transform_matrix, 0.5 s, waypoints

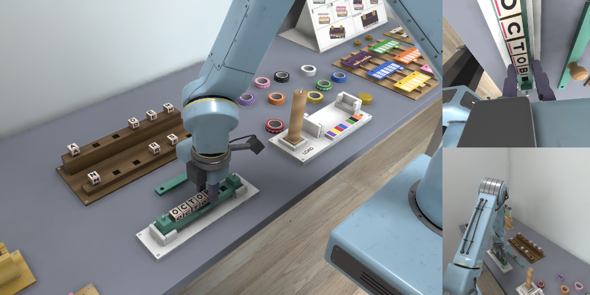R 383 301 46, 0 -1 -100, 100 -1 0, 24. Camera -8 635 575, 57 -52 -63, -67 -74 1
matrix: 0.007 1.000 0.001 0.383 1.000 -0.007 -0.005 0.301 -0.005 0.001 -1.000 0.046; gripper: 0.024

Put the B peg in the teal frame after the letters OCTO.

matrix: 0.007 1.000 0.002 0.384 1.000 -0.007 -0.005 0.301 -0.005 0.002 -1.000 0.063; gripper: 0.029
